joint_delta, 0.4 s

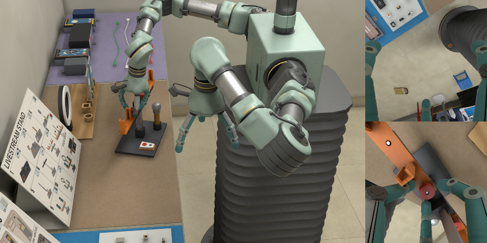R joints 100 26 -107 106 -120 91 -44, 501 -105 979, 13 -4 -99, 11 -99 6, 39, tips 0 -28 147, 24 14 147, -24 14 147. L joints 120 72 -81 127 -119 149 -89, 303 350 1189, 0 0 -100, 0 -100 0, 142, tips 0 82 147, 71 -41 147, -71 -41 147. Torso joints 405. Base. Camera 433 1345 1959, -6 -81 -59, -100 8 -1

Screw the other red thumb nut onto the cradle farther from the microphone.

R514478477466540500344499t500500499i500500500m500500500 B500500500
